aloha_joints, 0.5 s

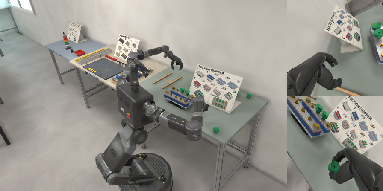R joints 127 80 -119 127 84 -53 19, 419 -277 929, 0 1 -100, 86 50 0, 26, tips 15 25 124, 23 66 125, 6 66 125, -9 40 59, -21 40 53. L joints 123 43 -112 67 126 -61 -28, 621 258 1042, 0 -1 -100, -70 71 -1, 47, tips 15 -16 124, 24 -77 125, 6 -77 125, -10 -41 66, -22 -40 59. Torso joints 225. Base. Camera -577 -1288 2066, 39 74 -55, 85 -52 -11
[2.140, 0.757, -1.955, 1.169, 2.196, -1.065, -0.496, 0.48, 0.015, -0.016, 0.124, 0.024, -0.077, 0.125, 0.006, -0.077, 0.125, -0.010, -0.041, 0.066, -0.022, -0.040, 0.059, 2.219, 1.403, -2.069, 2.213, 1.471, -0.924, 0.325, 0.28, 0.015, 0.025, 0.124, 0.023, 0.066, 0.125, 0.006, 0.066, 0.125, -0.009, 0.040, 0.059, -0.021, 0.040, 0.053, 0.225, 0.000, 0.000, 0.000]

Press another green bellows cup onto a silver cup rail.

[2.140, 0.757, -1.955, 1.169, 2.196, -1.065, -0.496, 0.49, 0.016, -0.016, 0.124, 0.024, -0.078, 0.125, 0.006, -0.077, 0.125, -0.010, -0.041, 0.066, -0.022, -0.040, 0.060, 2.266, 1.150, -1.922, 2.236, 1.555, -1.006, 0.545, 0.11, 0.016, 0.031, 0.123, 0.023, 0.061, 0.124, 0.006, 0.063, 0.124, -0.010, 0.041, 0.057, -0.021, 0.041, 0.051, 0.225, 0.000, 0.000, 0.000]
